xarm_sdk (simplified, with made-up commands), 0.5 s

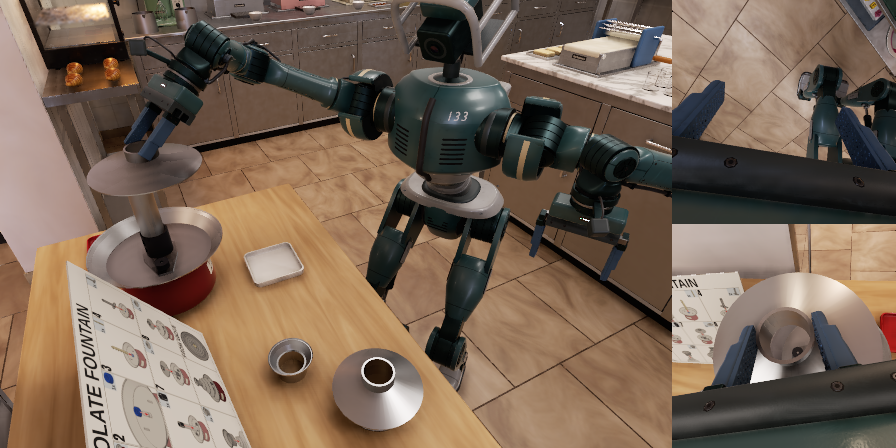R 649 -305 367, 74 -17 -65, -22 -98 0, 53. L 279 359 150, 0 0 -100, 0 -100 0, 110. Base. Camera 1003 349 668, -66 -47 -58, -56 83 -2
right.set_servo_cartesian([648.9, -304.6, 366.6, 179.7, -49.7, -12.6])
right.set_gripper_position(412)
left.set_servo_cartesian([279.1, 358.8, 150.5, 179.9, -0.2, 0.0])
left.set_gripper_position(850)
base.move(0.0, 0.0, 0.0)

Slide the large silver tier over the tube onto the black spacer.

right.set_servo_cartesian([645.9, -363.5, 350.1, 180.1, -49.7, -13.6])
right.set_gripper_position(385)
left.set_servo_cartesian([279.1, 358.8, 150.7, 179.9, -0.2, 0.0])
